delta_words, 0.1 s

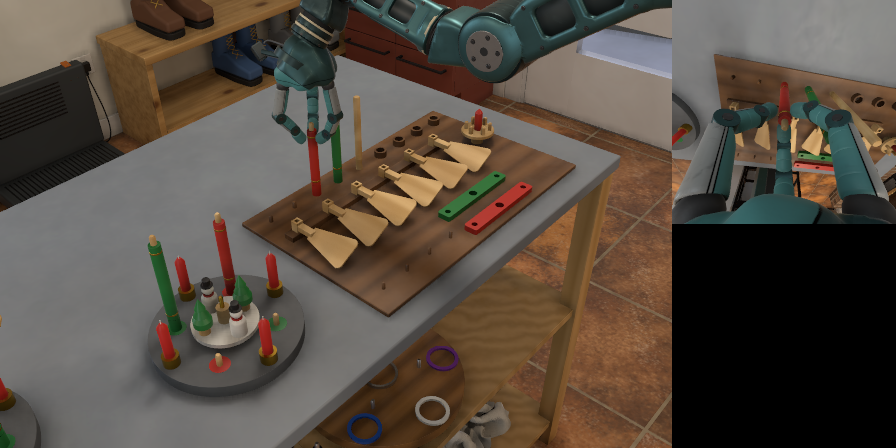R -69 561 994, 0 100 0, 90 0 43, 19, tips 0 -18 152, 15 9 152, -15 9 152. Base. Camera 690, -3 60 80, 100 5 0

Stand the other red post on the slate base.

R right 0 tipaway 0 close 8t500504500i496498500m504498500 B500500500
